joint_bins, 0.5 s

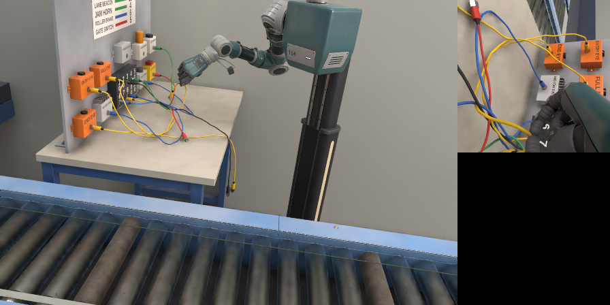R joints -44 28 40 141 35 -57 -38, 319 -404 1003, 29 -57 -77, 89 46 -1, 0, tips 18 37 107, 19 52 108, 7 45 63, -10 43 56, -22 42 51. Torso joints 804. Base. Camera 1139 989 1486, -56 -71 -43, -81 58 9

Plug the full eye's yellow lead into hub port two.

128 128 128 128 128 128 128 0 128 128 128 128 128 128 128 128 128 128 128 128 128 128 128 128 128 128 128
